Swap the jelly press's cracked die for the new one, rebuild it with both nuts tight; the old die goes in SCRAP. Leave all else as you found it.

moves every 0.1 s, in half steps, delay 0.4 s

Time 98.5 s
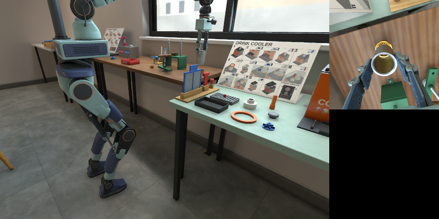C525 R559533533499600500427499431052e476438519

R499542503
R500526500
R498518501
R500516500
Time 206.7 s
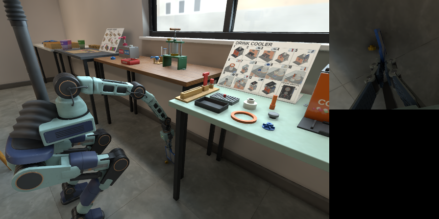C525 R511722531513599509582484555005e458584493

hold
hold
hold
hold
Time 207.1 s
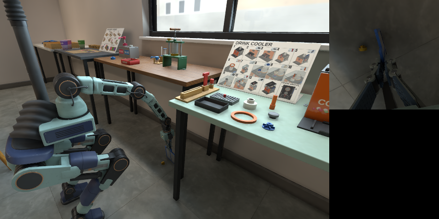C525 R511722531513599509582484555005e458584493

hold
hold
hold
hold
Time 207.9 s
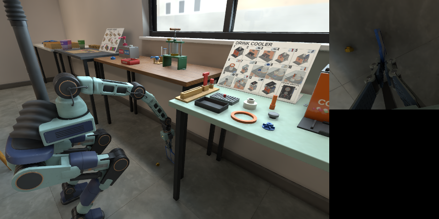C525 R511722531513599509582484555005e458584493

hold
hold
hold
hold
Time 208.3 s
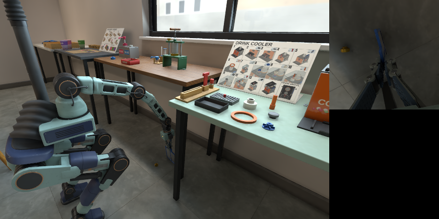C525 R511722531513599509582484555005e458584493

hold
hold
hold
R474482488
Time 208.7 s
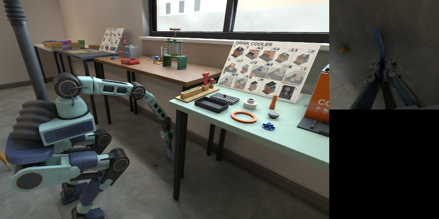C525 R511722531513599509582484555005e458584493

R445462473
R427446465
R419444460
R420436457
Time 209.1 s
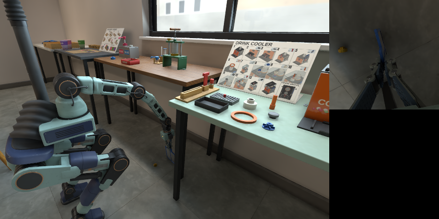C525 R511722531513599509582484555005e458584493

R425432457
R428424456
R435420456
R441414456496500506500
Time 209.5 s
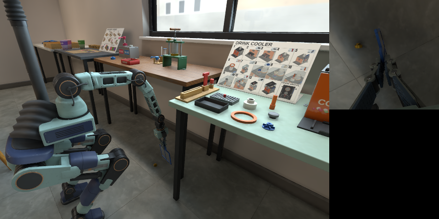C525 R497712524514599510582483555005e459562496

R448414457494500507500
R454410457494500507500
R458406460495500508500
R463402463495498508500
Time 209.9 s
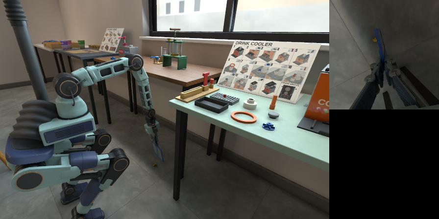C525 R482695515514599510582483555005e456540496

R466400466495498508500
R473396467496500508500
R477394472496500508500e446412447
R483394476494500507500e439420450
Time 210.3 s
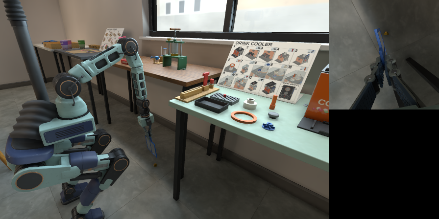C525 R472675506510599506583488555005e450519491

R487392481494500507500e436426447
R491390482495498508500e434434443
R491388482496498508500
R494388483498500505500
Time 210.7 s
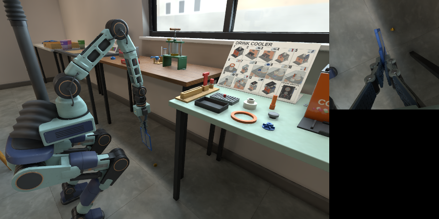C525 R465653498505600504583493556005e440499479

R497390486
R501388487
R502386489
R505388490
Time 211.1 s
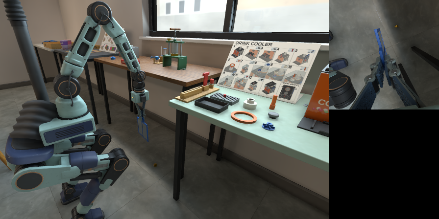C525 R463629494501600501583499556005e425484467

R507386491
R510392492
R512400493498504501500
R513406495498514501500
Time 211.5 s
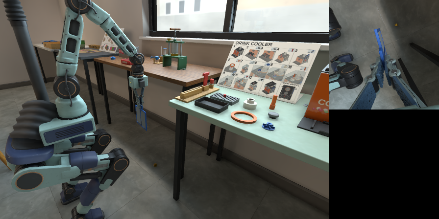C525 R462605491500600501583500556005e408475456

R511412496500522500500
R511416496500530500500
R511418496501534502500
R511418496501536502500
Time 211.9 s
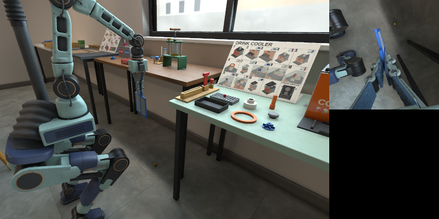C525 R464582489500600500584500555005e396472449

R511418494500536500500
R511418494500538500500
R511420494500536500500
R514420493500536500500
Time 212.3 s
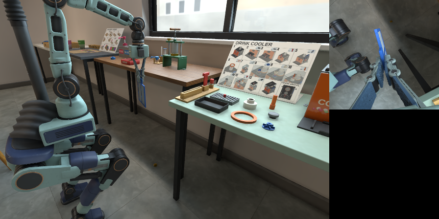C525 R466564488500600500593500536005e392471447

R518422491499536503500
R529430487499536503500
R540436481500536500500
R550446475500536500500
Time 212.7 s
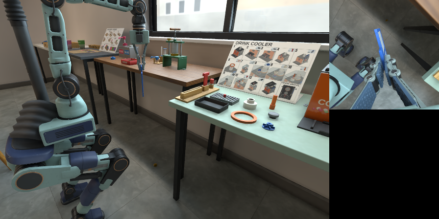C525 R469546487500600500600500509005e390471446

R560458472500536500500
R570472470500536500500
R573484467500538500500
R575494466499536498500
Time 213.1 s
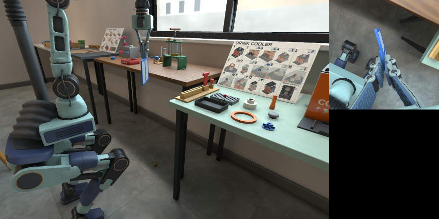C525 R475530484500600500598500482005e395472448

R575498466499536498500
R575500466499536498500
R571502467500534500500
R558502472500526500500
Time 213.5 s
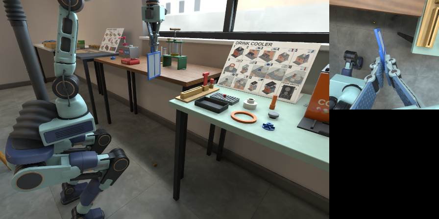C525 R489523478499600500589501455005e408474451

R544502480499516498500
R524500489499508498500
hold
hold
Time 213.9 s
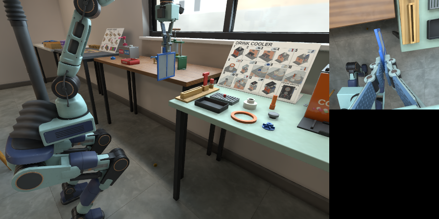C525 R505522470499600500574500433005e423480454

hold
hold
B501499500
B504495500
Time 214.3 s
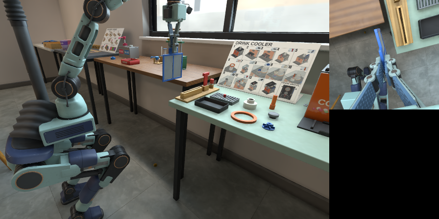C525 R511523467500600500568500427005e430484454

B508488500
B513480500
B517474500
B520470499
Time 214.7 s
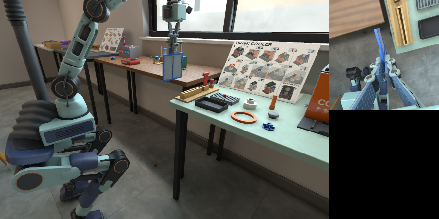C525 R511523467500600500569500427005e430483454

B521470499
B519473500
B515478500
B510484500
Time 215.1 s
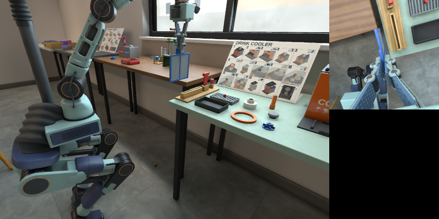C525 R521523464500600500569500427005e438483451

B505492500
hold
hold
hold
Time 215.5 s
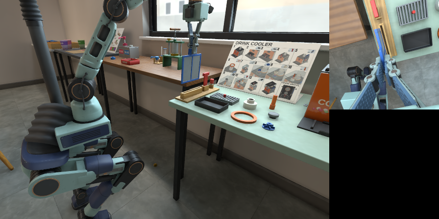C525 R534523459500600500569500427005e452483446

hold
hold
R503518501
R504536505
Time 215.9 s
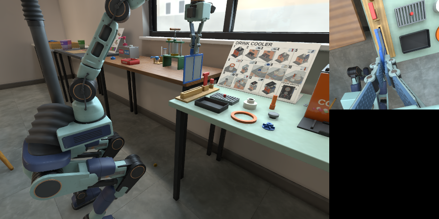C525 R535523458500600500569500427005e454483445

R502538506
R501528502
R500520500
R500516500
R500508500
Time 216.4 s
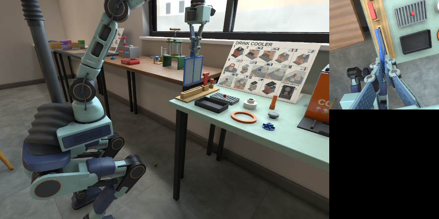C525 R536526459500600500569500427005e453483445

hold
hold
hold
hold
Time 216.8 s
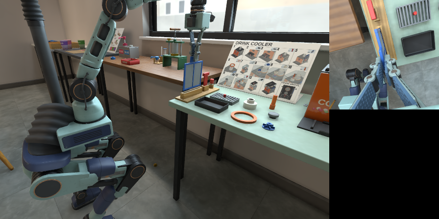C525 R536532459500600500569500427005e451482445

R499500498
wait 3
R499502503502500499500
hold
R500504500
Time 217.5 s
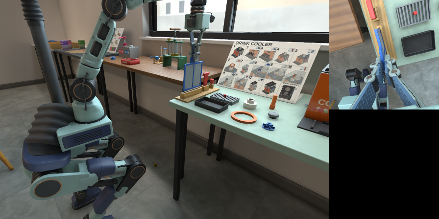C525 R536532459500600500569500427005e451482445

R500508500
R500510500
R501508502
R501508502
R500508500
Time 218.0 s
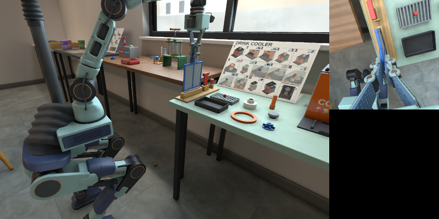C525 R536532459500600501569500427005e451482444

hold
hold
R500502500
R500498500
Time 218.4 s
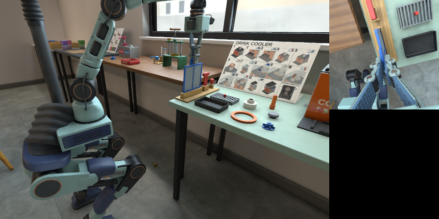C525 R536534459500600500569500427005e451481444

R499496498
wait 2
R502498499
hold
R500500500
hold
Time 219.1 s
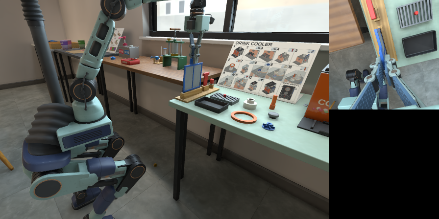C525 R536534459500600501569500427005e450481444

R500502500
R500504500
R499504498
R500504500
R500506500
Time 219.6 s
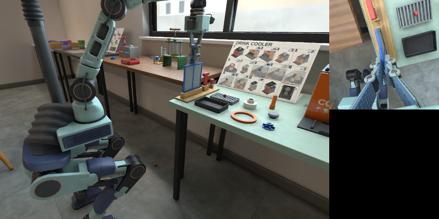C525 R536534459500600501569500427005e451481444

R500506500
hold
R500500500
hold
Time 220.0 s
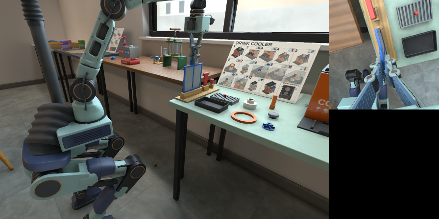C525 R536534459500600501569500427005e450481444

hold
R500510500
R500518500
R500520500
R500518500
R500516500
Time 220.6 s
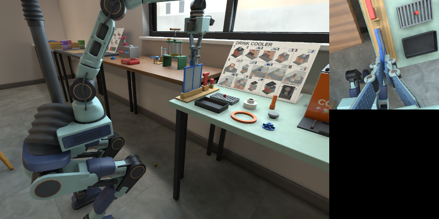C525 R536535459500600501569500427005e450481444

R500512500
R500508500
R500506500
hold
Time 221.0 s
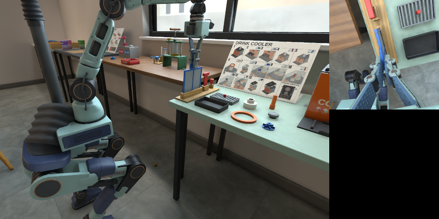C525 R536540459500600501569500427005e450481444

hold
R500502500
R500502500500500500538
hold
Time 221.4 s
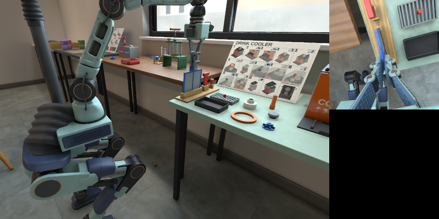C525 R536542459500600501569500427005e449481444

hold
hold
R500500500
hold
hold
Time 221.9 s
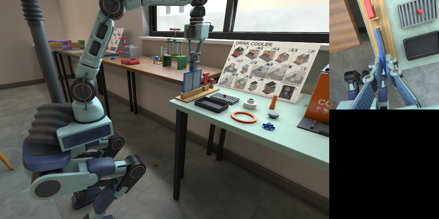C525 R536542459500600500569500427015e449481444

hold
hold
hold
hold
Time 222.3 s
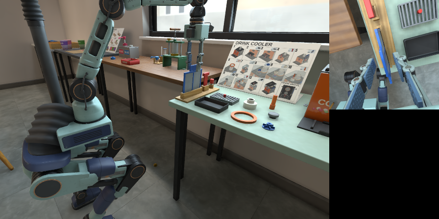C525 R536542459500600500569500427044e449481444

Re503500484
Re505500473
Re506500470
Re507500472
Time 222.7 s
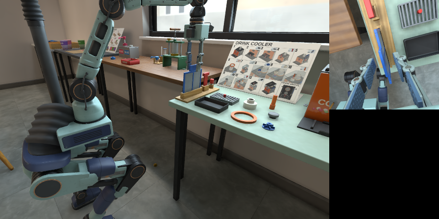C525 R536542459500600501569500427044e449481444

Re507502472
Re507504472
Re509504471
Re509504471
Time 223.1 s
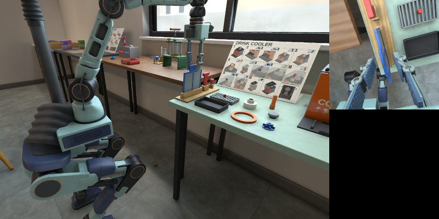C525 R536542459500600500569500427044e450481440

Re510506471
Re512508470
Re512510470
R499502498e514512467
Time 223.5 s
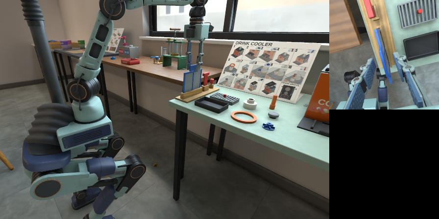C525 R536542459500600500569500427044e452481434

Re515514467
Re519516465
Re522518466
Re522520466
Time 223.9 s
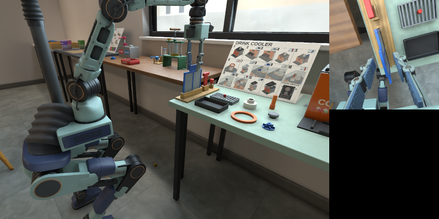C525 R536542459500600500569500427044e454483427

Re525524465
Re528526466
R500496500e528526471
R499478498e517516489
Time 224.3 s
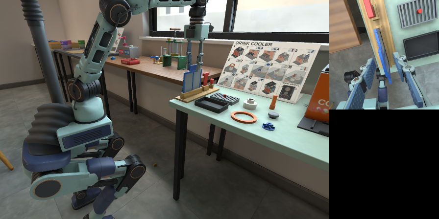C525 R536542459500600500569500427044e458486420

R496458501e508502510
R481446513
R462446525
R437460538
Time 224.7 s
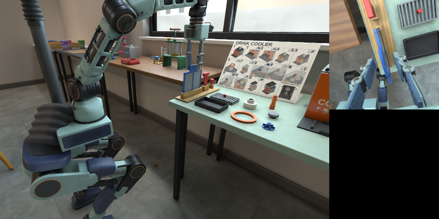C525 R536542459500600500569500428044e463492412

R418476549500498500500
R406488558501490497500e436464494
R404496559505482496500
R406500556507474495500
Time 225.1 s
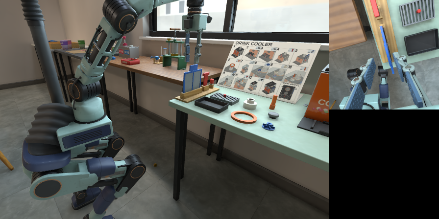C525 R532531461500600501569500428044e462490415

R404502559509468495500e440480482
R407510560509464497500e459492470
R410520557511464496500e478502463
R416538555511466496500
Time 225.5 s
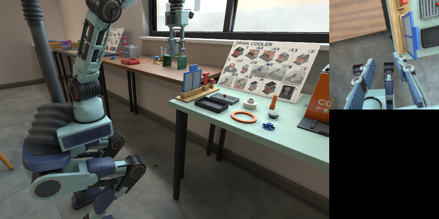C525 R513528473503600502574499432044e448482415

R425556551512466498500
R440576546512464498500
R454590538513464500500
R467598531513464500500
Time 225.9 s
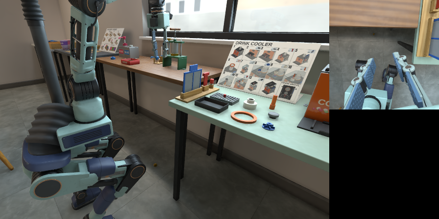C525 R492530485506599509588499453044e437479410

R476604526513464500500
R479606523513466500500
R481606524513466501500
R483608523513464501500
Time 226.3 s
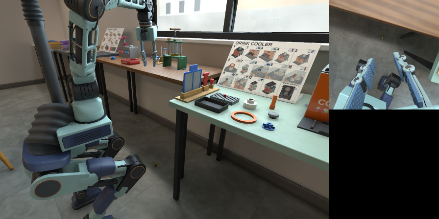C525 R479546495505598518597499477044e440483402

R486608520513464501500
R487610516513466501500
R490612514511468502500
R496610512509476501500
